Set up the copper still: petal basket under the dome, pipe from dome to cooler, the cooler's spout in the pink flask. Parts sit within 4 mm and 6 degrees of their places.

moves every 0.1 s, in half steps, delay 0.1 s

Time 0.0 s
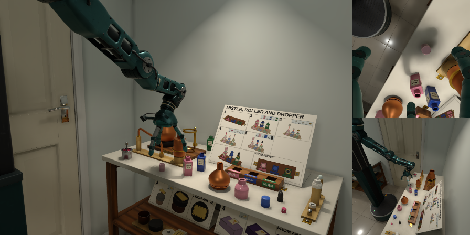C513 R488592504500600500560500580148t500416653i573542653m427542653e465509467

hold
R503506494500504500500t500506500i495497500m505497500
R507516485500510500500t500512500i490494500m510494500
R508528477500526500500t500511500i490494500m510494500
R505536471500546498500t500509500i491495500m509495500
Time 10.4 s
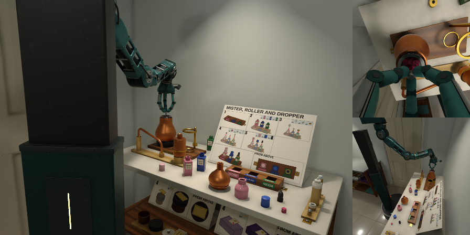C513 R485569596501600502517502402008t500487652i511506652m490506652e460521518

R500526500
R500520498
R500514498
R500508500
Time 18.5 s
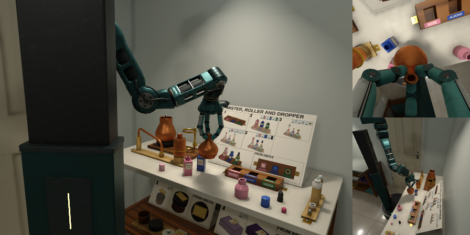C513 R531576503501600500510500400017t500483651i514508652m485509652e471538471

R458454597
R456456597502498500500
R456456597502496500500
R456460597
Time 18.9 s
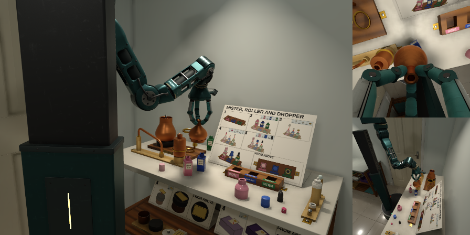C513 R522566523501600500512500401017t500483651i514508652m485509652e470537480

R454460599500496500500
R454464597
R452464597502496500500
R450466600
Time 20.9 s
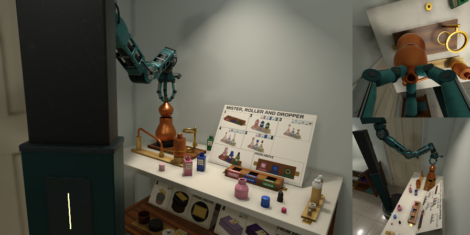C513 R485553596501600500518500402017t500483651i514508652m485509652e461517522

R500518500
R498522498500500498500
R498520498
R498518500
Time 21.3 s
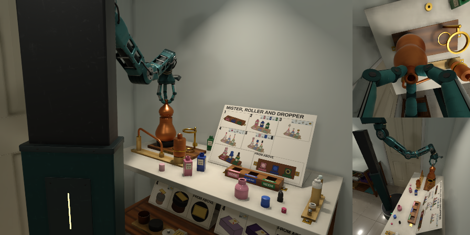C513 R485556596502600500518500402017t500483651i514508652m485509652e461518521

R500512500
R500506500
hold
hold
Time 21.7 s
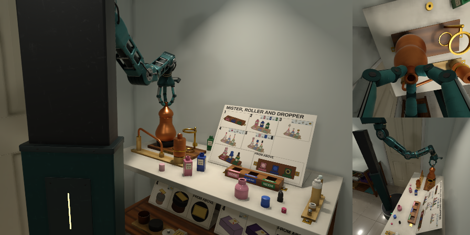C513 R485559596502600500518500402017t500483651i514508652m485509651e460519521

Rt500490500i506503499m495503500
Rt500482504m494503499
Rt500481505
Rt500481503i506504500m495503500
Rt500480501i502501501m499501501
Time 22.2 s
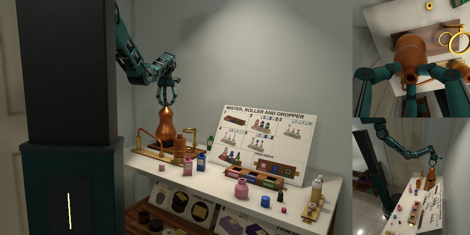C513 R485559596502600500518500402034t500468655i518511651m481511650e460519520

Rt500481500i500500501m501499501
Rt500480499i498499501m502499501
Rt500482498m502499501
Rt500485497
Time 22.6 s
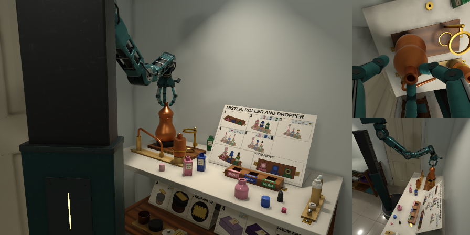C513 R485559596502600500518500402050t500447656i521512652m480512651e460519520

hold
hold
R500488500
R500474500
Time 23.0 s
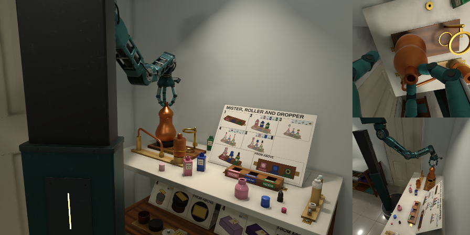C513 R485559596502600500518500402059t500430653i519511652m481511652e460519520

R502468496
R505470489
R513472470498500498500
R521472450498502496500
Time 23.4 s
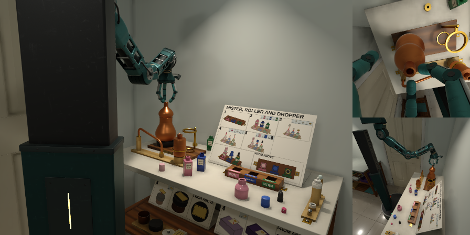C513 R485554595503600501518500402060t500430652i519511652m481511652e461518521

R532482424499502494500
R539494408499504492500
R542506397499504490500
R542516397499506488500
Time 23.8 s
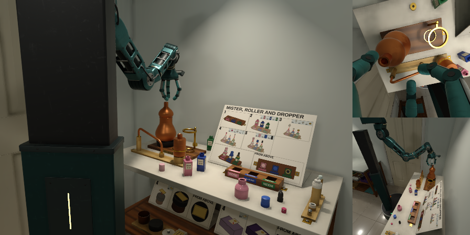C513 R492550580507600500517499401060t500430652i519511652m481511652e462524513

R542524399498508484500
R540526401498508482500
R540530401498508480500
R540532401498510478500
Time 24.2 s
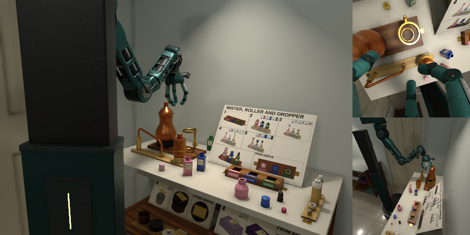C513 R501554559518598500511498401060t500430652i519511652m481511652e460535498

R538536402498510476500
R536536404498510476500
R536536406498510476500
R538538406500512476500
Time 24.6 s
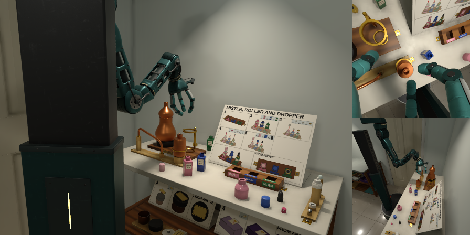C513 R510561538534594498504496400060t500430652i519511652m481511652e453542482

R536540404499512474500
R536540404499510474500
R536540404499510474500
R536540406500510476500
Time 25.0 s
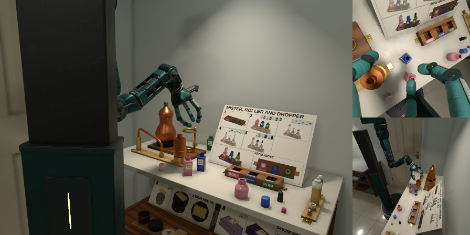C513 R518569517550587494495496400060t500430652i519511652m481511652e441547468

R534542406498510476500
R536542406498510476500
R536542406500510478500
R536542404500508480500
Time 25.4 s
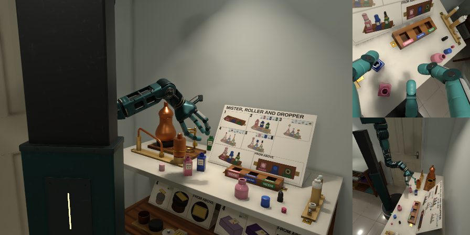C513 R526577497563577490487497401060t500430652i519511652m481511652e428547460

R536542404498508482500
R536540406498506484500
R536540406499506488500
R539540408499504490500
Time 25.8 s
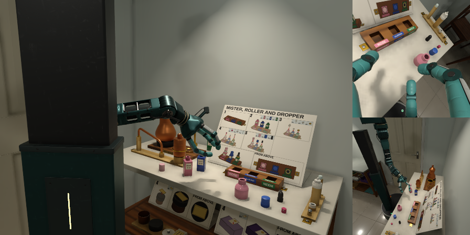C513 R534586476572568486482499402060t500430652i519511652m481511652e424546462

R538540418499504492500
R535538432
R528532457
R518524478
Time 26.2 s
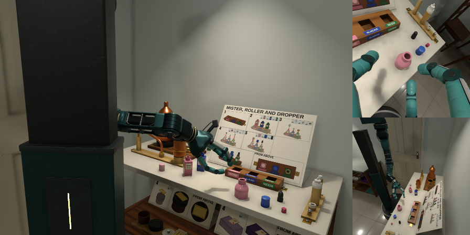C513 R542594459575564484479501402060t500430652i519511652m481511652e431547463

R507512493
hold
hold
hold
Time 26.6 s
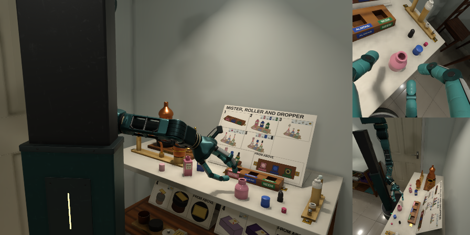C513 R545597456575564484479500402060t500430652i519511652m481511652e435547462

R506514497500500498500t500498500
R516530494
R525544491
R531550491
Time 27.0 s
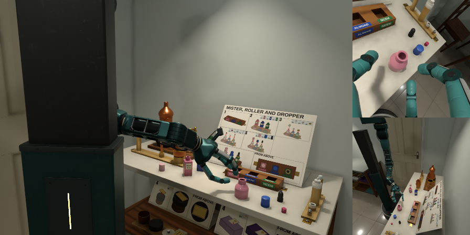C513 R546600455576563484479500402060t500428652i519511652m481511652e437547462

R533554491
R531550493
R524538498
R514524503
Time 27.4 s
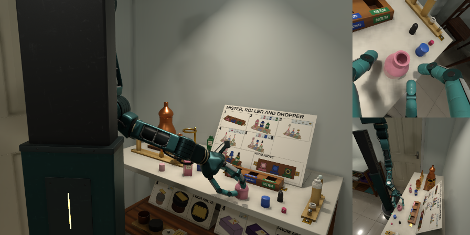C513 R553611454576563484479500402061t500428652i519511652m481511652e448546459

hold
hold
R500500500
hold
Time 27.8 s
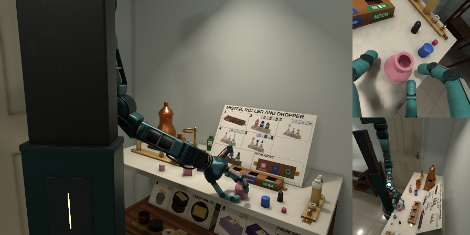C513 R555614454576563484479500402061t500428652i519511652m481511652e452545458

hold
Rt500510501i497498500m503498500
Rt500511501i494496497m506496497
Rt500511501
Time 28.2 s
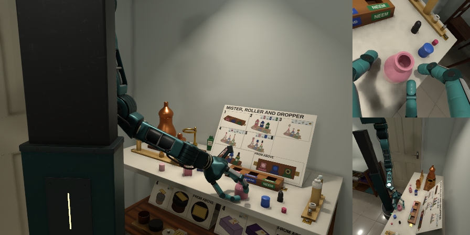C513 R555615454576563484479500402059t500430653i519511652m482511652e452545458

R498500500498500500500t500511501i494496497m506496497
Rt500511500i495497498m505497497
R500500500t500511500m505497498
Rt500511499i496498498m505497498
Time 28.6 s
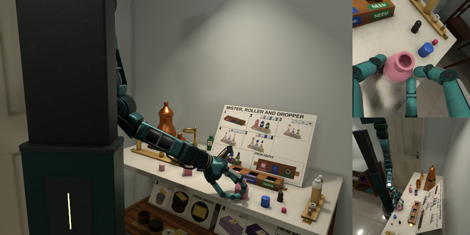C513 R555615454576563483479499402038t500445654i512507649m489506649e452545459

Rt500512499i496498499
hold
Rm505497498
hold
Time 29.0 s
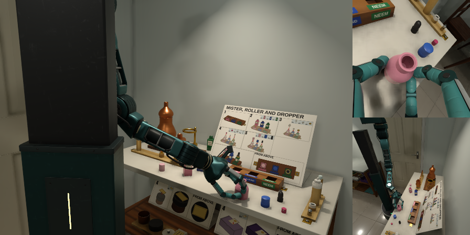C513 R555615454576563483479499402034t500448654i510506649m489506649e452545459

hold
R500488502
R498472504
R492450521
R480438542
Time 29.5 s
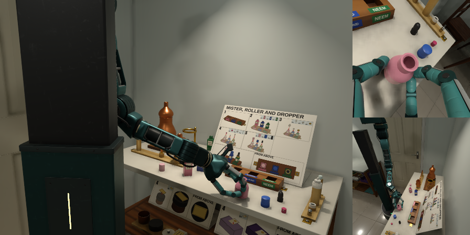C513 R555612454576563483479499402034t500449654i510506649m489506650e450545459

R470432563
R462436576500498500500
R456442583502494500500
R454446583502492498500
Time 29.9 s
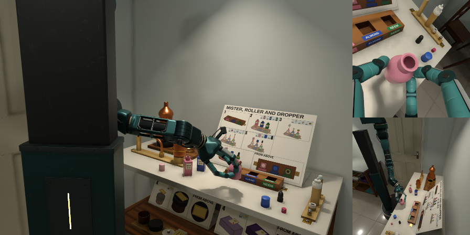C513 R549598466575564484479499402034t500449654i510506649m489506650e438547462

R454448583500490498500
R453452585500488500500
R449454586500486500500
R447456586500484500500
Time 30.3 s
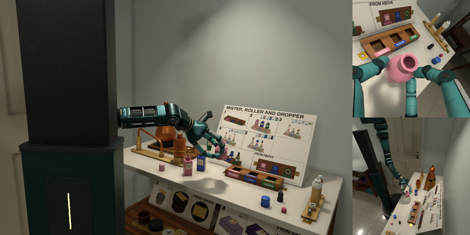C513 R539587484577563489486499401034t500449654i510506649m489506650e427547461

R446460584500482500500
R444462584500482500500
R442466584500480500500
R441470587500480498500
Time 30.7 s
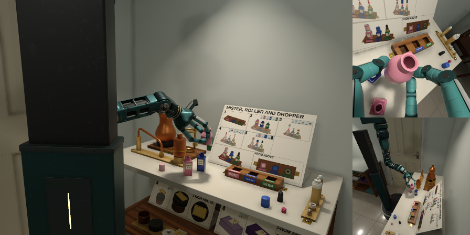C513 R527579503577563498498498400034t500449654i510506649m489506650e423546457

R439476587500478500500
R437480587500478500500
R437488587500478500500
R437500587500478500500
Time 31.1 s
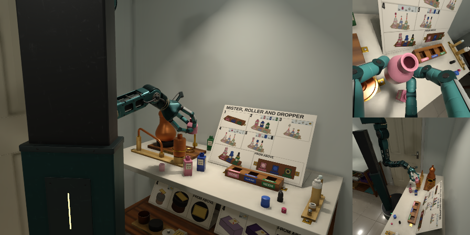C513 R514573522577563509513498401034t500449654i510506649m489506650e425546454

R441516587500478500500
R446532584500478500500
R458552577500480502500
R473570569500482502500
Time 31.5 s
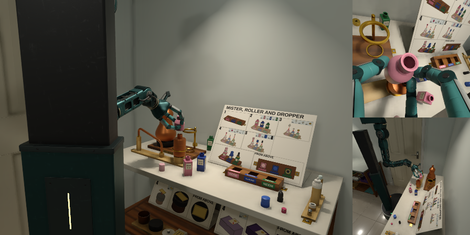C513 R501576540575562520528497404034t500449654i510506649m489506650e429547455

R494584561500482500500
R516588555500484500500
R537584546500486502500
R551574541502490502500
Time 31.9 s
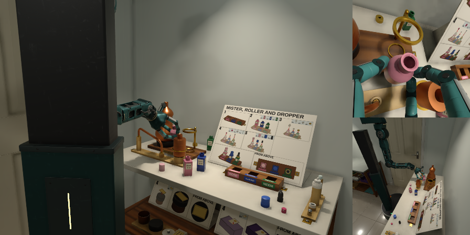C513 R499592554572563529540496408034t500449654i510506649m489506650e434547463

R558558534502494500500
R559542530500496500500
R553526523
R544514518
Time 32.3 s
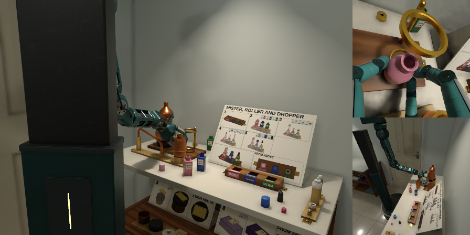C513 R510605562571563533545497411034t500449654i510506649m489506650e443545476

R531508513
R523504512
R513502507
hold
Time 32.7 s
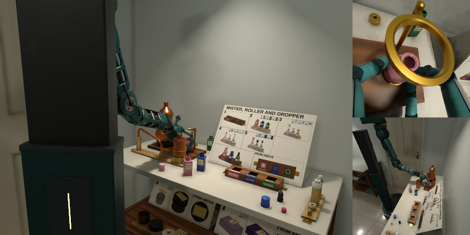C513 R517608565570563533545497411034t500449654i510506649m489506650e449543483

hold
hold
R500504498498498496500
R498508498495498492500
R498510500
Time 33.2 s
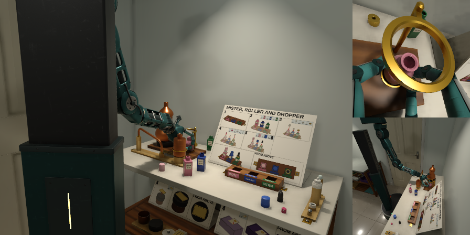C513 R518608566571562533546496411034t500449654i510506649m489506650e449543483

R500512500
hold
hold
hold
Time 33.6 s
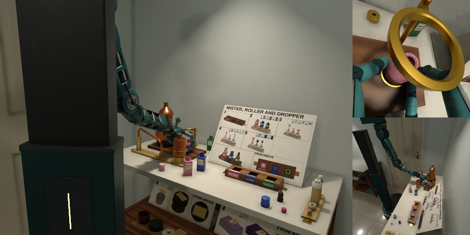C513 R518610566572561533546494411034t500449654i510506649m489506650e450542485

hold
Rt500490500i503502500m497502500
hold
hold
R500500500500500498500t500490499i503502500m497502501
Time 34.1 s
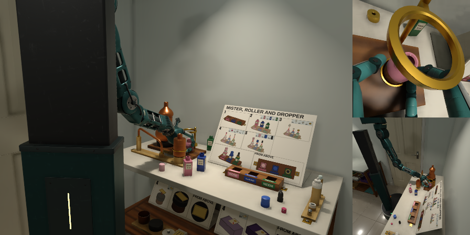C513 R518610566572561533546494411042t500441654i512507649m487508650e450543484

Rt500493499i503502502m499501501
Rt500497499i500500501m501500501
Ri498499501
Rt500502500
Ri499499501m500500501
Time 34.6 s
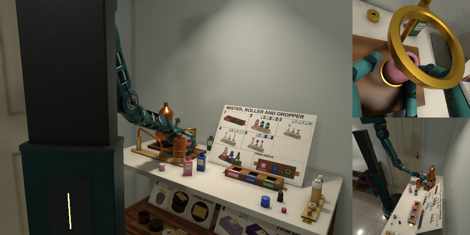C513 R518610566573561533546493411049t500434653i514508650m486508651e450543484

Rm500500501
Ri501500501
Ri501501502
R498500500
R491498495
R483492490
R472486487500502500500
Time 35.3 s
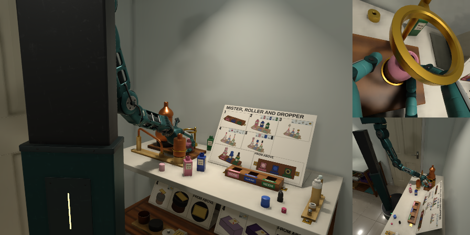C513 R517610565572561533546493411048t500435653i514508653m486508652e449543484

R464476486
R456466482
R454458481
R460464484
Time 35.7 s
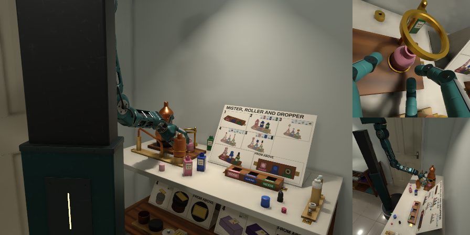C513 R509604562573561532545493411048t500435653i514508653m486508652e442545476

R473478489
R487490495
R498496500500498500500
hold
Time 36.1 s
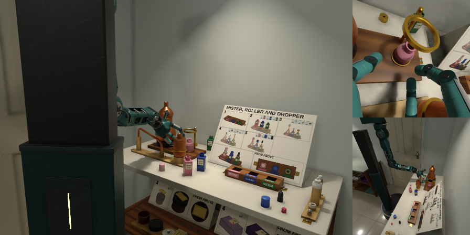C513 R504600559573561532545493411048t500435653i514508653m486508652e438547470

R500502500500500500500
hold
hold
R492488499500500502500t500524500i515508500m485509501
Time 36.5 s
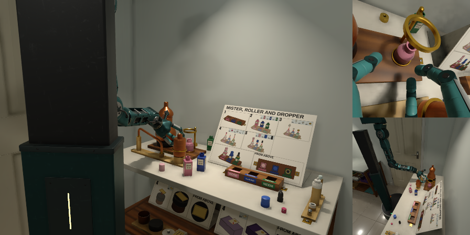C513 R504600560573561532545493411048t500435653i514508653m486508652e438547470

R484476500499502508500t500518500i526515500m474515501
R476462497494506521500t500508499i529516499m471516500
R475450489491510533500
R485446475487512548500i510506499
